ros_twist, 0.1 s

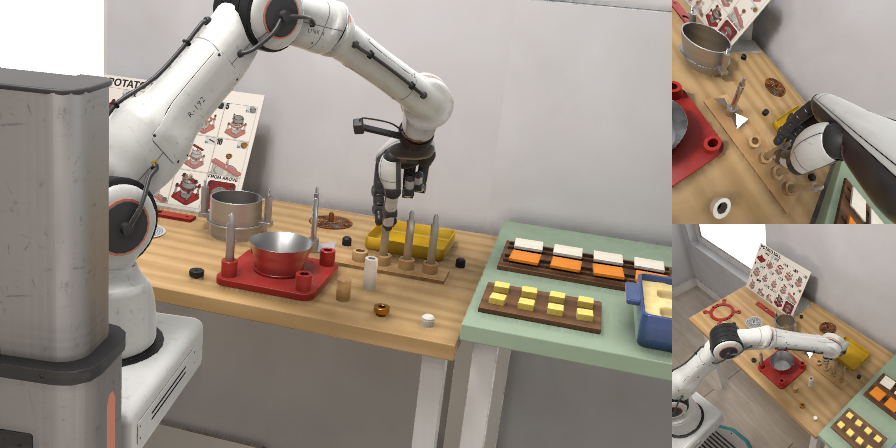R 688 -325 105, 0 0 -100, 97 26 0, 5, tips 22 54 176, 33 81 178, 8 81 178, -14 57 84, -30 57 76. Base. Camera -944 -441 596, 95 13 -30, 16 -98 8

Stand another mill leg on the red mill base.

twist: {linear: {x: 0.000, y: 0.000, z: 0.130}, angular: {x: 0.00, y: 0.00, z: 0.00}}
gripper: {position: 0.000}
thumb: {thumb_x: 0.000, thumb_y: 0.000, thumb_z: 0.000}
index: {index_x: 0.000, index_y: 0.000, index_z: 0.000}
middle: {middle_x: 0.003, middle_y: 0.010, middle_z: -0.001}
ring: {ring_x: 0.001, ring_y: 0.006, ring_z: -0.023}
little: {little_x: -0.006, little_y: 0.009, little_z: -0.018}
cmd_vel: {linear: {x: 0.000, y: 0.000}, angular: {z: 0.00}}
